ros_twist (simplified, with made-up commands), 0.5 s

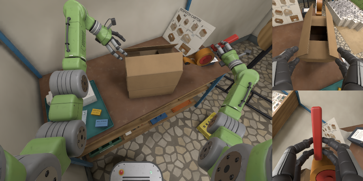R 752 -499 318, 99 13 0, 8 -59 -80, 16, tips 18 -15 147, 18 16 146, -18 17 146, -18 -15 146. L 682 74 356, 9 -66 -74, -99 -14 0, 106, tips 18 61 146, 18 -61 147, -18 -61 147, -18 61 147. Base. Head 0 55. Camera 108 -2 784, 57 0 -82, 0 -100 0

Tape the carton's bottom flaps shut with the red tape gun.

right_twist: {linear: {x: -0.001, y: 0.017, z: -0.015}, angular: {x: 0.00, y: 0.00, z: 0.00}}
right_gripper: {position: 0.001}
right_thumb: {thumb_x: 0.000, thumb_y: 0.000, thumb_z: 0.000}
right_index: {index_x: 0.000, index_y: 0.000, index_z: 0.000}
right_middle: {middle_x: 0.000, middle_y: 0.000, middle_z: 0.000}
right_ring: {ring_x: 0.000, ring_y: 0.000, ring_z: 0.000}
left_twist: {linear: {x: -0.003, y: -0.001, z: -0.088}, angular: {x: 0.00, y: 0.00, z: 0.00}}
left_gripper: {position: 0.097}
left_thumb: {thumb_x: 0.000, thumb_y: -0.010, thumb_z: 0.001}
left_index: {index_x: 0.000, index_y: 0.010, index_z: 0.001}
left_middle: {middle_x: 0.000, middle_y: 0.011, middle_z: 0.001}
left_ring: {ring_x: 0.000, ring_y: -0.011, ring_z: 0.001}
cmd_vel: {linear: {x: 0.000, y: 0.000}, angular: {z: 0.000}}
head: {pan: 0.00, tilt: 0.00}
